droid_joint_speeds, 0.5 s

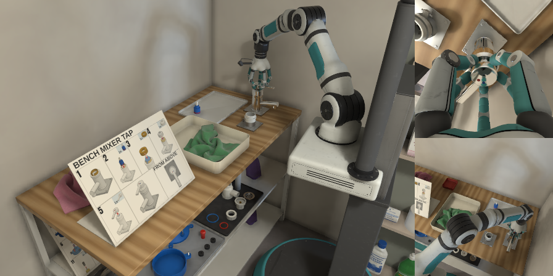R joints 42 43 75 0 62 70, 540 -435 150, 0 0 -100, -39 -92 0, 42, tips 0 -28 147, 28 -9 147, 17 24 147, -17 23 147, -27 -9 147. Torso joints 680. Base. Camera -78 1151 871, 43 -73 -53, -87 -50 -1

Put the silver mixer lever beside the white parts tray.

[0.00, 0.00, -0.01, 0.00, 0.01, 0.00, 0.86, 0.000, 0.059, -0.040, -0.078, 0.026, -0.060, -0.051, -0.069, -0.062, 0.051, -0.070, -0.061, 0.081, 0.025, -0.060, 0.000, 0.000, 0.000, 0.000]
